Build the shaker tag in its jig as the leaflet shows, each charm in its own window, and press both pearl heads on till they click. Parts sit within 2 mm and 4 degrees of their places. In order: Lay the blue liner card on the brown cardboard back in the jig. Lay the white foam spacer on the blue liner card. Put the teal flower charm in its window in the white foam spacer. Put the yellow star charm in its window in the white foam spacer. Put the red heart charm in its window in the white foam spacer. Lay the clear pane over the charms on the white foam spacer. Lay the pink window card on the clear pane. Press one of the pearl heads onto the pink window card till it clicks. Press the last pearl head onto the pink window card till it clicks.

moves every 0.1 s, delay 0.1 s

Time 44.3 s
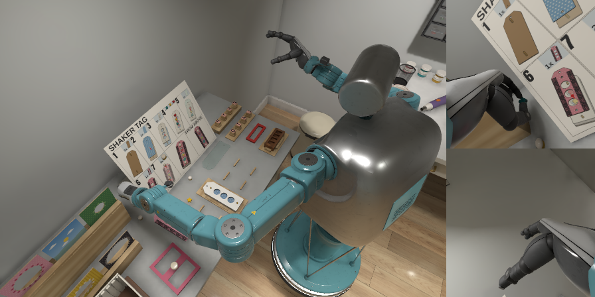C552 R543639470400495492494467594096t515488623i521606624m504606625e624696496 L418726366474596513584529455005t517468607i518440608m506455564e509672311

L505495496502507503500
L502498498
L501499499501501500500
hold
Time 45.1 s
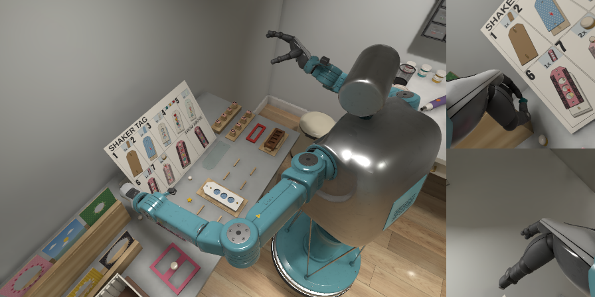C552 R543639470400495492494467594096t515488623i521606624m504606625e624696496 L420724365471594519579534449005t517468607i518440608m506455564e513671308

L531497485500503506500e529494477
L539497484499505507500e534492476
L546498489497508506500e537491477
L550500497494510505500
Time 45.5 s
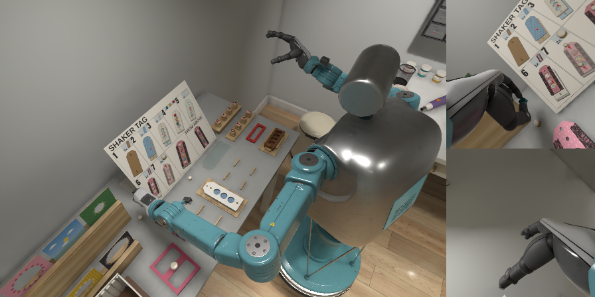C552 R543639470400495492494467594096t515488623i521606624m504606625e624696496 L434723359464591519572540444005t517468607i518440608m506455564e524668300

L552501505492511503500
L554502510490513501500
L555503512489514500500
L555504512489514498500e521477497
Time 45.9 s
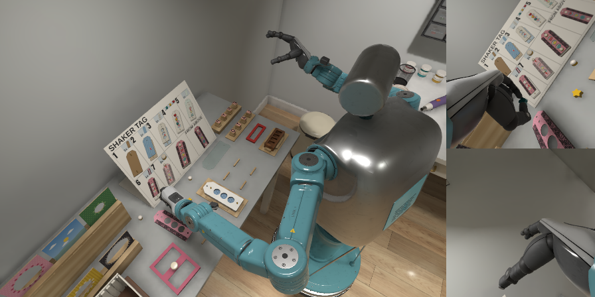C552 R543639470400495492494467594096t515488623i521606624m504606625e624696496 L456723361462592514560535428005t517468607i518440608m506455564e538665293

L553505513490515496500e514468503
L551506513491516494500e507461509
L547507513492516491500e503471508
L543507512493515490500
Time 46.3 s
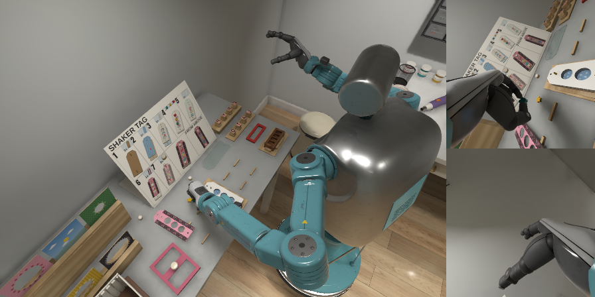C552 R543639470400495492494467594096t515488623i521606624m504606625e624696496 L478725365470595508544521413005t517468607i518440608m506455564e545653293

L540508511494515488500
L538508511494514487500
L536508511495514487500
L534510510495513488500
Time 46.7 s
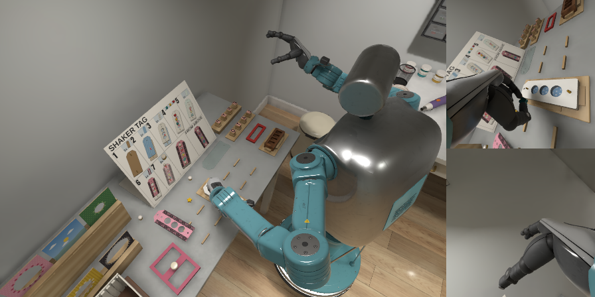C552 R543639470400495492494467594096t515488623i521606624m504606625e624696496 L495728370487599504528507404005t517468607i518440608m506455564e546652294

L528514508497510491500
L522518506498506494500
L514518503499503496500t501497498i500504499
L509515502
